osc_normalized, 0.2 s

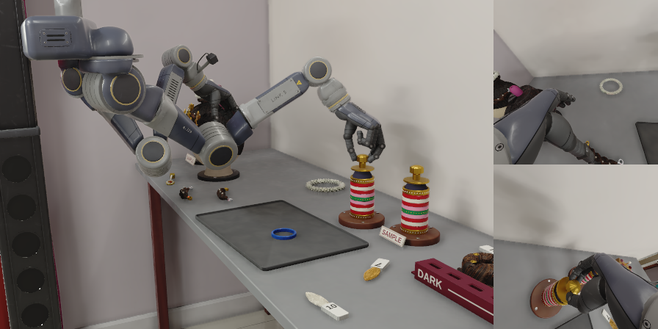R 663 -273 930, 0 1 -100, 79 -62 0, 22, tips 15 26 124, 24 62 126, 6 64 126, -10 40 61, -21 39 55. L 474 141 982, 16 -30 -94, -88 -48 0, 96, tips 15 12 123, 21 -106 124, 4 -106 125, -13 -107 122, -28 -104 102. Base. Camera -120 -1322 1209, 40 89 -22, 91 -41 -3

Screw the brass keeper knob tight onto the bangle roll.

[-0.002, -0.003, -0.002, -0.003, -0.001, -0.602, 0.86, 0.000, 0.026, -0.009, 0.002, -0.006, -0.005, 0.000, -0.011, -0.006, 0.001, 0.005, -0.014, -0.002, 0.001, -0.009, 0.000, 0.000, 0.000, 0.000, 0.000, 0.000, -1.00, 0.000, 0.000, 0.000, 0.000, 0.000, 0.000, 0.000, 0.000, 0.000, 0.000, 0.000, 0.000, 0.000, 0.000, 0.000, 0.000, 0.000, 0.000]
